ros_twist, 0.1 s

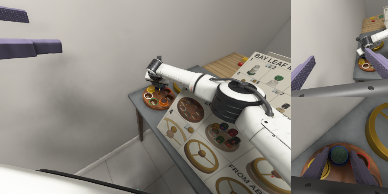R 689 18 48, 53 -11 -84, -19 -98 1, 54. L 360 294 449, 88 -38 -29, -45 -85 -25, 128. Base. Camera 148 14 519, 66 12 -74, 18 -98 0

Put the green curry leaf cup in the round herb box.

right_twist: {linear: {x: 0.001, y: -0.009, z: 0.090}, angular: {x: 0.00, y: 0.00, z: 0.00}}
right_gripper: {position: 0.054}
left_twist: {linear: {x: 0.000, y: 0.000, z: 0.000}, angular: {x: 0.00, y: 0.00, z: 0.00}}
left_gripper: {position: 0.128}
cmd_vel: {linear: {x: 0.000, y: 0.000}, angular: {z: 0.00}}
